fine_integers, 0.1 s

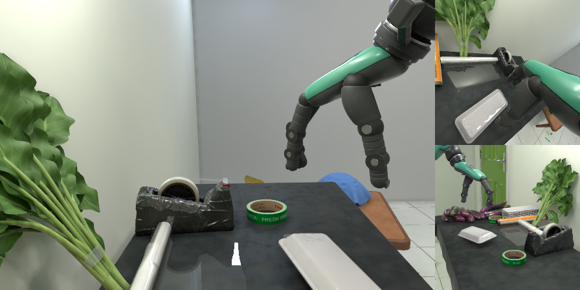R 457 173 902, 0 0 -100, 100 -2 0, 111, tips 21 -8 153, 30 123 155, 6 124 155. Camera 209 610 1033, 73 -65 -20, -67 -74 -3
45736,17318,90206,-22433,-21980,-7,11101,2147,-775,15308,2984,12288,15488,577,12443,15451

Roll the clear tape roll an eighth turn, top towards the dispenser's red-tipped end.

49324,17888,90588,-23187,-21184,-7,9168,2147,425,15308,2984,11187,15488,577,11243,15451
